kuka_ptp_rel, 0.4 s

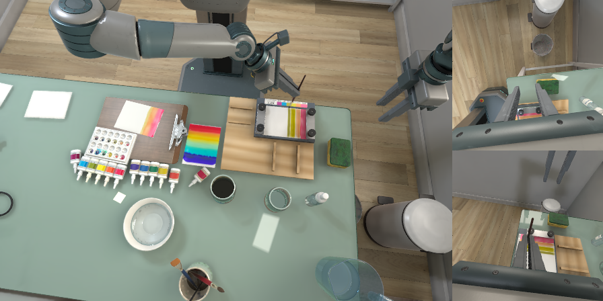R joints 100 0 -100 108 -103 35 28, 434 303 136, 0 71 -71, 100 0 0, 5. L joints 132 77 -122 103 -79 97 -64, 496 544 177, 0 0 -100, 100 4 0, 40. Torso joints 555. Base. Camera 863 145 770, -31 -5 -95, -12 99 -1

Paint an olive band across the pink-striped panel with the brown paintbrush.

R: PTP_REL {A1 -0.04, A2 0.29, A3 0.01, A4 0.39, A5 -0.52, A6 0.09, A7 0.29}
R: GRIP(0.0)
